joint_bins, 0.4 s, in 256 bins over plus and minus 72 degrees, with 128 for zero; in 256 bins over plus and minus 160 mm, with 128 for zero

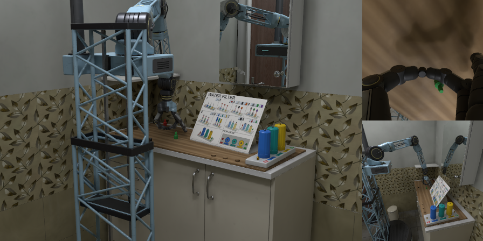R joints -28 71 -5 92 21 14 57, 682 284 917, 6 4 -100, 64 -77 1, 12, tips 0 -19 157, 30 102 173, 0 16 159, -30 105 171. Torso joints 855. Base. Camera -1356 -1179 1493, 81 54 -20, 56 -83 0

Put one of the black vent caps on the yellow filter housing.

135 114 131 153 128 116 124 0 128 128 128 128 126 129 128 128 128 128 125 130 128 128 128 128
